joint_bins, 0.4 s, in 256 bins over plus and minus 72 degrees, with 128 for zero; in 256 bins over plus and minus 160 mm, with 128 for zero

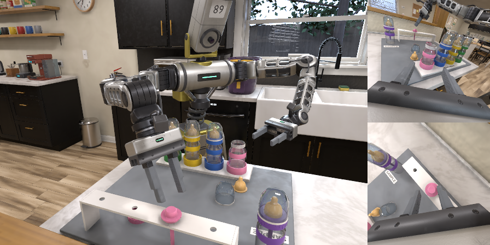R joints 92 50 -82 54 -90 71 -9, 636 -421 156, 46 11 -88, 21 -98 -1, 41. L joints 102 44 -136 106 -133 -35 32, 435 33 104, 14 -97 -18, -99 -14 0, 68. Torso joints 455. Base. Camera 1025 -578 450, -85 42 -33, 45 90 -2

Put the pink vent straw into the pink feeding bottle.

127 128 128 126 128 126 127 95 128 128 128 128 128 128 128 158 128 128 128 128
